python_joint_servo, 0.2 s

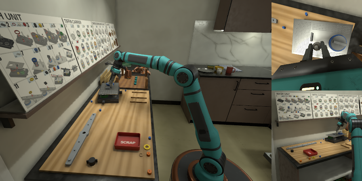R joints 37 22 68 21 79 116, 799 -450 156, 36 17 -92, 43 -90 0, 27. Camera 574 646 579, 1 -91 -42, -100 -2 2
arm.servo_j([0.638, 0.388, 1.187, 0.363, 1.376, 2.023])
arm.gripper.move(0.027)

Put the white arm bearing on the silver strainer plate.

arm.servo_j([0.637, 0.386, 1.226, 0.364, 1.341, 2.010])
arm.gripper.move(0.018)
